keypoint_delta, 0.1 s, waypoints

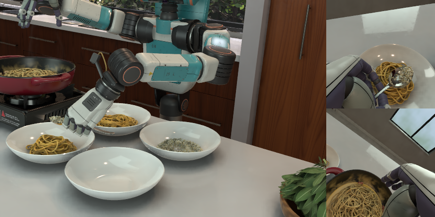R -364 183 1304, 0 100 0, -71 0 -71, 93, tips 15 -10 122, 21 103 119, 4 105 123, -13 105 119, -28 101 98. L -208 410 1019, -28 81 52, 60 -27 75, 0, tips 18 -32 104, 20 -49 108, 5 -30 90, -9 -33 101, -18 -32 71. Camera 490, 2 32 95, 100 -5 0

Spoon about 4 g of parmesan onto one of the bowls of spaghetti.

R500500502499500501501500500 L500500502500500501500500501t499499499i501504498m499495507r501504495l500500500
